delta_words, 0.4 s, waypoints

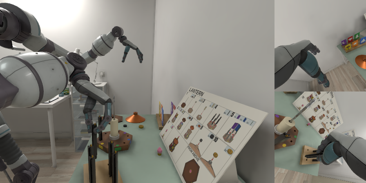R -143 221 484, -5 89 -46, 99 0 -12, 4, tips 21 45 153, 33 69 155, 9 69 154. L -42 -27 1228, 0 100 0, -100 0 -7, 119, tips 21 14 152, 30 -130 154, 6 -130 154. Base. Camera 371, 0 18 98, 100 -2 0

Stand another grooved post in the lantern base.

R right 4 up 2 away 9 cw 6 close 4t501515495i498491497m500493496 L right 0 tipaway 0 B500500500
